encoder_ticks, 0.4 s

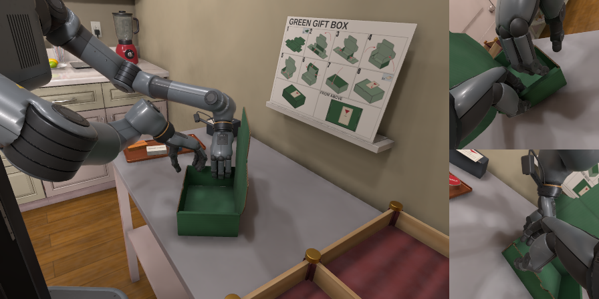R joints 57 18 -94 96 11 -65 89, 463 157 89, 6 4 -100, 91 40 7, 39, tips 17 19 124, 26 73 124, 6 75 125, -15 75 121. L joints 29 37 -33 81 76 -72 -67, 558 182 51, 2 6 -100, -2 100 6, 5, tips 17 -37 123, 25 -58 124, 6 -59 123, -14 -59 120. Torso joints 761. Base. Camera 559 -601 529, 2 89 -45, 100 0 4
2697,2257,983,3136,2178,1311,3065,39,17,19,124,26,73,124,6,75,125,-15,75,121,2377,2469,1671,2974,2915,1225,1291,5,17,-37,123,25,-58,124,6,-59,123,-14,-59,120,761,0,0,2048

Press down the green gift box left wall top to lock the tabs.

2688,2244,973,3102,2182,1330,3062,41,17,18,124,26,77,125,6,74,125,-15,74,121,2383,2463,1670,2956,2919,1226,1282,0,19,-46,121,25,-53,122,6,-56,122,-14,-59,120,759,0,0,2048
